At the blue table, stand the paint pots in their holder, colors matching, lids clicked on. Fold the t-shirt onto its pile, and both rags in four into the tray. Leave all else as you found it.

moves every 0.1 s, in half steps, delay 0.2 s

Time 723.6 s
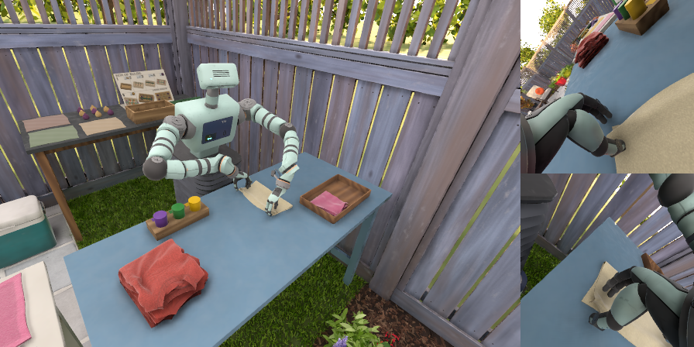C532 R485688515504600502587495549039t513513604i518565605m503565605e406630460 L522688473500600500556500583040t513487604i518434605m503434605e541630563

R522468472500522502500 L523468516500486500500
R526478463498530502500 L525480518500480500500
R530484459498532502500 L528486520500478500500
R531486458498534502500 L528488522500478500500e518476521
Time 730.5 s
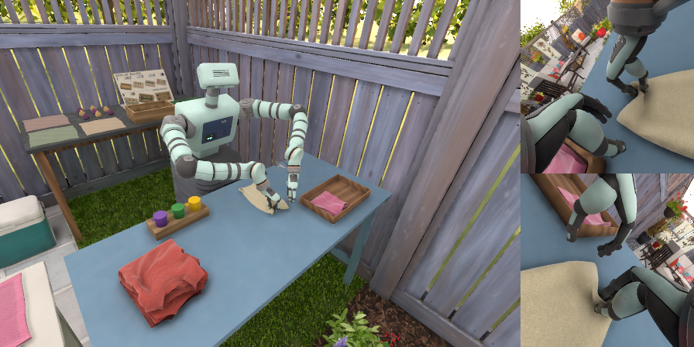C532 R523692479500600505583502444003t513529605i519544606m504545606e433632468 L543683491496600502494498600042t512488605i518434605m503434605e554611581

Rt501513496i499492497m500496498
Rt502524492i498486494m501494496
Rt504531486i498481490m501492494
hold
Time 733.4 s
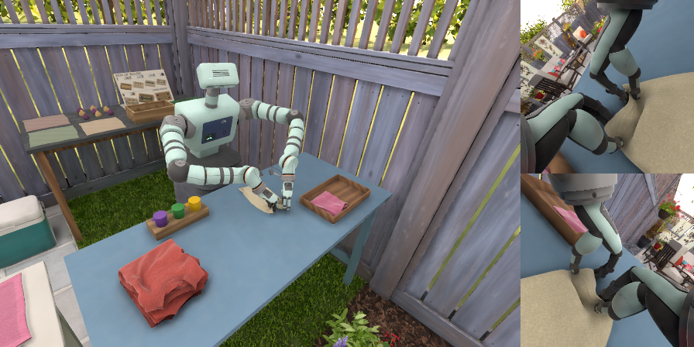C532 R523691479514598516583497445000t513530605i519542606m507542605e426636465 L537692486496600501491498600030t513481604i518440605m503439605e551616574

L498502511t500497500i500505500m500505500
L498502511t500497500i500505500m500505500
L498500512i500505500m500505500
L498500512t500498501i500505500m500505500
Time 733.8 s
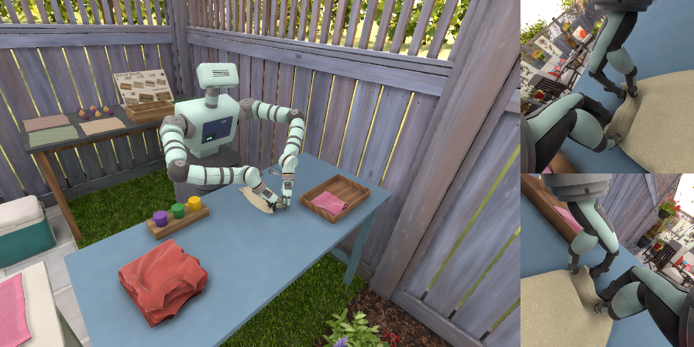C532 R523691479514598516583497445000t513530605i519542606m507542605e426636465 L537692487496600501491498600018t513476604i518446605m503444605e552616575

L498500511i500505500m500505500
L499500508t500498501i500505500m500505500
Lt500498501i500506500m500505500
Lt500497500i500506499m500505500
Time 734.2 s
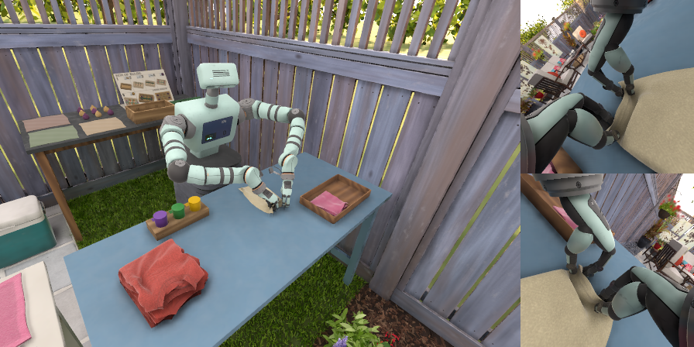C532 R523691479514598516583497445000t513530605i519542606m507542605e426636465 L537692489496600502491498600008t513471604i518452606m503450605e552615577

Lt500496500i500507499m500505500
L499502504t500495500i499508498m500506500
Lt499496500i499503499m500506500
Lt499499499m501507499
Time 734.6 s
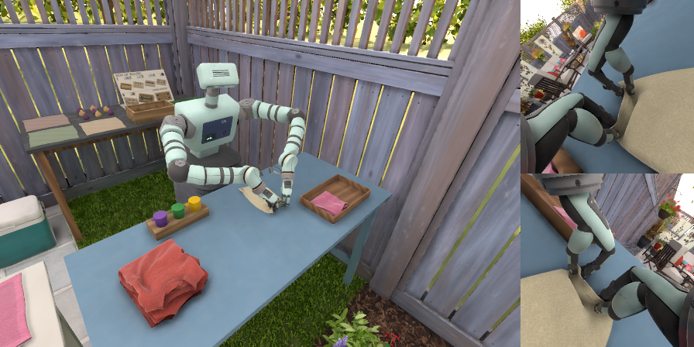C532 R523691479514598516583497445000t513530605i519542606m507542605e426636465 L537691489496600502491498600003t513470605i519454606m503454606e552615577

Lt500490497i499508497m501505498
Lt501479492i499515494m501507495
Lt503469487i498520491m501510494
Lt503467485i499521490
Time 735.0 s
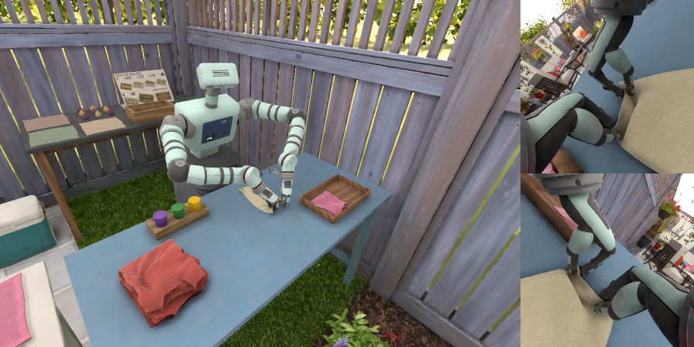C532 R523691479514598516583497445000t513530605i519542606m507542605e426636465 L536691489496600502491498600002t513472606i518457606m503457606e552615577

hold
Lm499510494
hold
R498496500 L498500502
R496492501 L499496504
R496482503 L497486507e500488500
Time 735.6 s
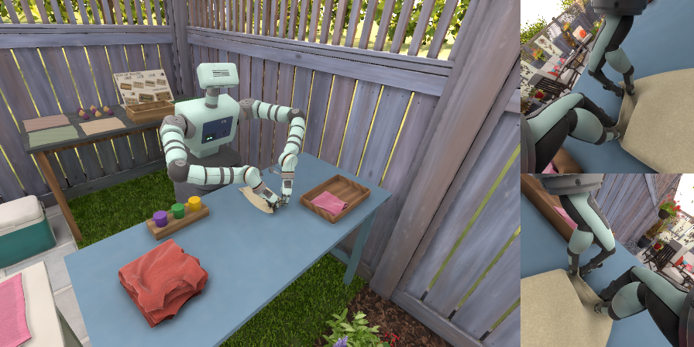C532 R523691479514598516583497445000t513530605i519542606m507542605e426636465 L537691489496600502491498600000t514471606i518458605m507457606e552615577

R495472505 L495474507
R493466505 L495466507
R491464508e497476496 L495464509
R491466508e497476496 L495466509
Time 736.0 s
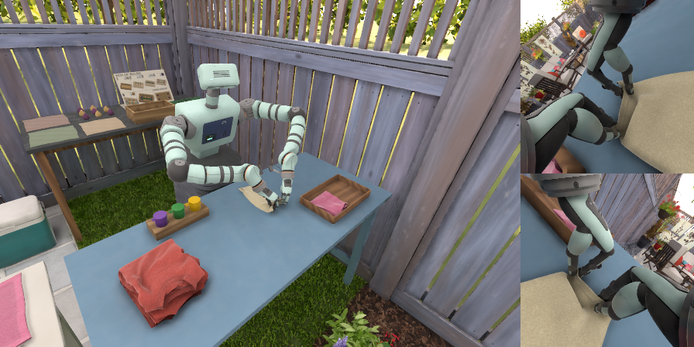C532 R523689480514598516583497445000t513530605i519542606m507542605e426635465 L536689490496600502491498600000t514470606i518458605m507458606e553612578

R493466507502500500500 L495466509
R495466505 L495468509
R493468505 L497468509
R493474505 L497474507
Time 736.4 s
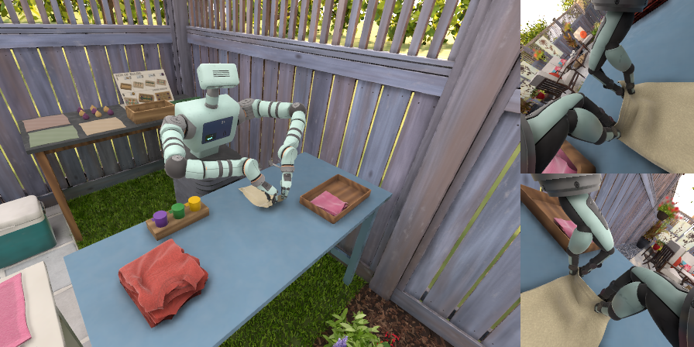C532 R521681481514598516583497445000t513530605i519542606m507542605e425630464 L535682491496600502491498600000t514470606i518458605m507458606e553608580

R496482503 L497480507500500498500
R498490502 L499488504
hold
hold
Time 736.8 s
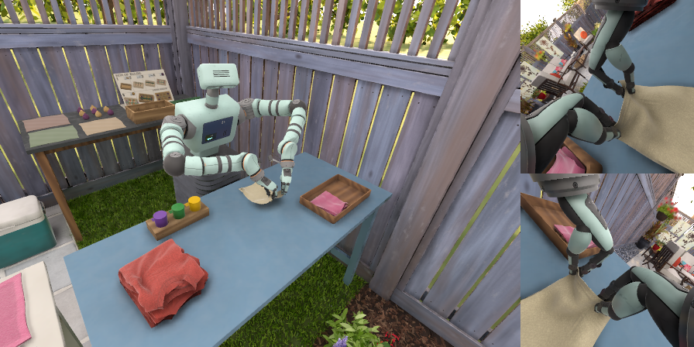C532 R521676482515598517583497445000t513530605i519542606m507542605e424627463 L535676492496600501491498600000t515470606i518458606m507458606e553604581

R496498501
hold
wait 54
R496490503498500498500 L499490506
R495480505 L495480509498498498500
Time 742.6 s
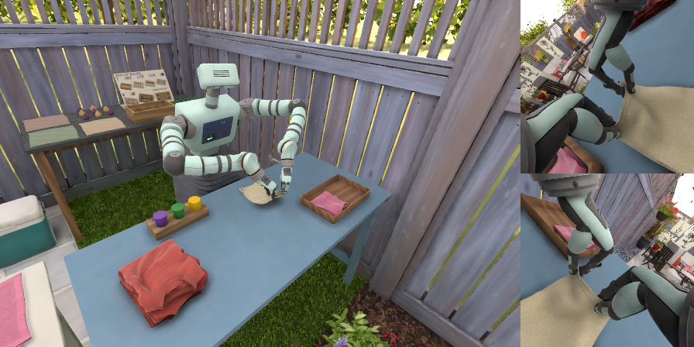C532 R521676482514598517583497445000t513530605i519542606m507542605e424626463 L535676492497600501491498600000t515470606i518457606m507458606e553604581

R493466509495498497500 L494466511497496494500
R492454513493496493500 L492454515495496493500
R490446516493496493500 L491446518495496493500
R490444516491496493500 L491442518495496493500
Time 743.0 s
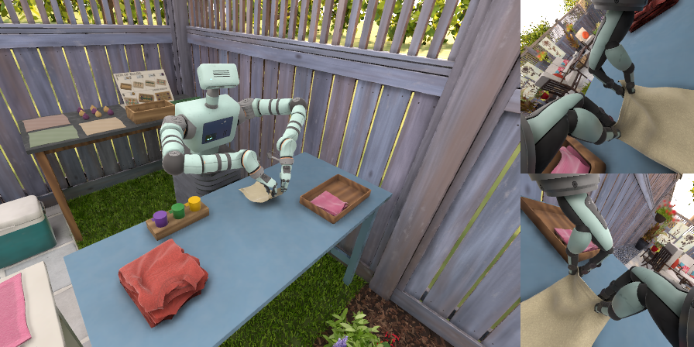C532 R520672483516598515583495445000t513530605i519542606m507542605e423625463 L534672493498600500489500599000t515470606i518457606m507458606e553601583

R494442513491496493500 L495442517493496493500
R498442511493496493500e498488500 L498442514493496493500e495468519
R500442512491496493500e502470502 L502442512493496493500
R502442510489498494500 L504442511493498493500
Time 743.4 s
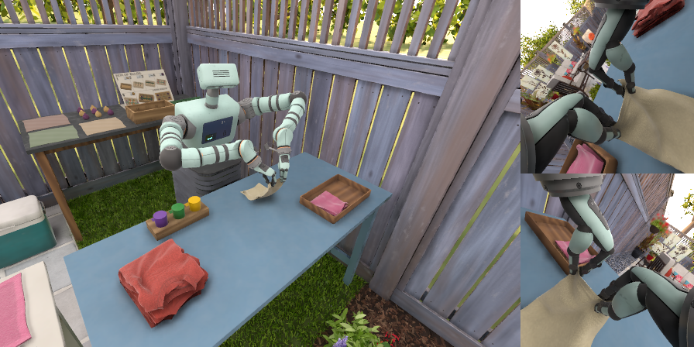C532 R519661486521597509584487448000t513530605i519542606m507542605e422619462 L533661496504600495486505599000t515470606i518457606m507458606e553594588

R508442509491498493500 L508444511492498491500
R512442508490498491500 L513442508492498491500
R513442506488498492500 L515444506490498491500
R515442504488498492500 L517444503490498491500
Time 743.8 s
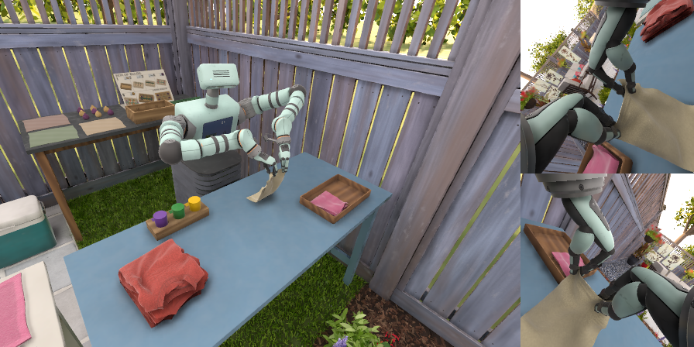C532 R520649487526597503585479451000t513530605i519542606m507542605e422613463 L534649498510599490485512598000t515470606i518457606m507458606e552588593

R518444501491500493500 L520444501493498493500
R522448498493500495500 L524446498495498495500
R526450496493498495500 L528450495495498495500e495486509
R527450493493498495500 L529452493493498495500e495488507
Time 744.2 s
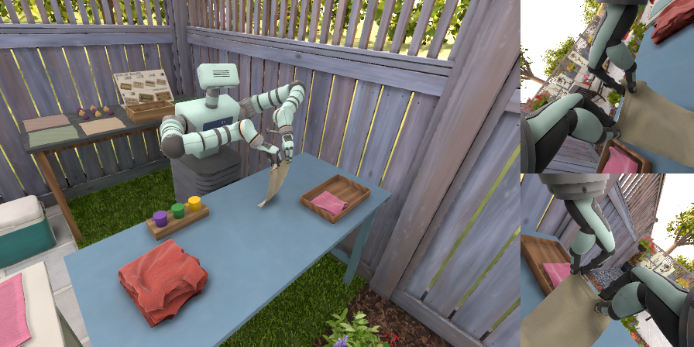C532 R524637488531595496584471454000t513530605i519543606m507542605e425608464 L538637498515597484484519597000t515470606i518457606m507458606e552584597

R531454493493500495500 L533456492493498495500
R537460492493500495500 L539462491495498495500
R543466489493498495500 L545466488495498495500
R547472488493498497500 L549472488495498497500
